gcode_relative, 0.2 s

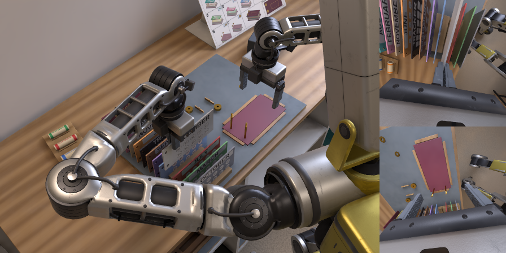R 434 -18 177, 0 1 -100, -90 -43 -1, 103. L 347 266 195, 0 0 -100, -90 -43 0, 3. Base. Camera -220 398 956, 61 -19 -77, -35 -94 -5

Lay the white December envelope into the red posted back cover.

T1 G91 G1 X-4.2 Y0.4 Z2.9 A0.7 B-2.2 C1.7 S103.0
T2 G91 G1 X0.0 Y0.0 Z0.6 A0.0 B0.0 C0.0 S0.1
